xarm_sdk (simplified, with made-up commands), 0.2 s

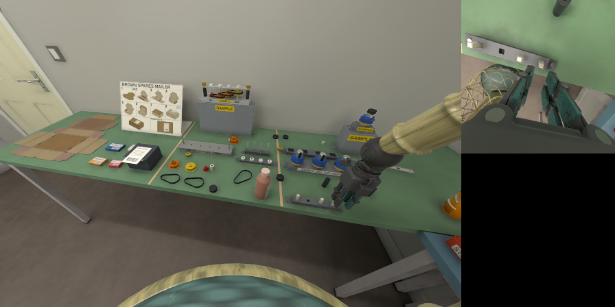R 436 -433 953, 0 0 -100, -24 -97 0, 26. Base. Camera 135 -5 1455, 76 -4 -65, -5 -100 0
arm.set_servo_cartesian([436.2, -433.5, 953.5, 179.7, 0.0, -14.0])
arm.set_gripper_position(194)
base.move(0.0, 0.0, 0.0)

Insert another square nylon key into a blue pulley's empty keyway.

arm.set_servo_cartesian([434.4, -431.8, 946.2, 179.9, 0.2, -13.9])
base.move(0.1, 0.0, 0.0)
